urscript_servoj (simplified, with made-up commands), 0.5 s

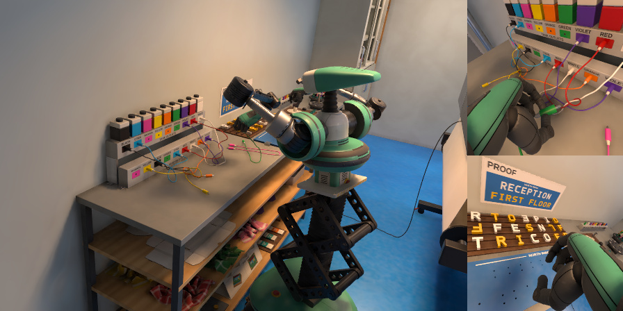R joints 136 89 -104 127 67 -76 67, 491 -342 222, 24 12 -96, 89 -42 17, 13, tips 18 27 106, 17 67 108, 6 43 74, -10 40 66, -21 39 60. L joints 134 30 -112 123 84 -103 171, 460 114 159, 40 -9 -91, -21 -98 1, 0, tips 18 -37 106, 18 -58 108, 6 -45 63, -10 -43 56, -22 -42 51. Torso joints 210. Base. Camera -708 1403 756, 63 -68 -39, -70 -70 9
right: servoj([2.3673, 1.5595, -1.8237, 2.2209, 1.1635, -1.3253, 1.1748])
right: rq_move(220)
right: set_thumb([0.018, 0.027, 0.106])
right: set_index([0.017, 0.067, 0.108])
right: set_middle([0.006, 0.043, 0.074])
right: set_ring([-0.010, 0.040, 0.066])
right: set_little([-0.021, 0.039, 0.060])
left: servoj([2.3470, 0.5244, -1.9519, 2.1424, 1.4599, -1.7895, 2.9784])
left: rq_move(255)
left: set_thumb([0.018, -0.037, 0.106])
left: set_index([0.018, -0.058, 0.108])
left: set_middle([0.006, -0.045, 0.063])
left: set_ring([-0.010, -0.043, 0.056])
left: set_little([-0.022, -0.042, 0.051])
set_torso([0.210])
set_base([0.000, 0.000, 0.0000])

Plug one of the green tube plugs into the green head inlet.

right: servoj([2.3704, 1.5595, -1.8206, 2.2212, 1.1659, -1.3293, 1.1737])
right: set_index([0.018, 0.066, 0.108])
right: set_middle([0.007, 0.044, 0.075])
left: servoj([2.4906, 0.8942, -2.1266, 2.3288, 1.4143, -1.8413, 2.9466])
left: set_thumb([0.022, -0.062, 0.087])
left: set_index([0.024, -0.033, 0.088])
left: set_middle([0.007, -0.045, 0.063])
left: set_ring([-0.011, -0.043, 0.056])
left: set_little([-0.021, -0.041, 0.052])
set_torso([0.209])
set_base([0.000, 0.000, -0.0006])
